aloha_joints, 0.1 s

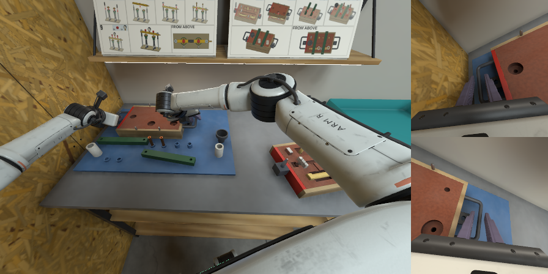R joints 90 5 -109 60 -125 83 -105, 682 -152 51, 51 -48 -72, -32 -88 36, 30. L joints 74 22 -78 46 -132 36 8, 821 226 51, 80 -5 -60, -33 -87 -36, 30. Torso joints 296. Base. Head -19 45. Camera 147 -25 468, 67 -22 -71, -32 -95 0
[1.291, 0.385, -1.355, 0.806, -2.305, 0.630, 0.134, 0.23, 1.573, 0.088, -1.895, 1.041, -2.176, 1.448, -1.839, 0.23, 0.296, 0.000, 0.000, 0.000, -0.323, 0.785]

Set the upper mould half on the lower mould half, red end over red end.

[1.275, 0.376, -1.373, 0.797, -2.379, 0.604, 0.177, 0.23, 1.553, 0.057, -1.919, 0.996, -2.183, 1.458, -1.861, 0.23, 0.296, 0.000, 0.000, 0.000, -0.322, 0.785]
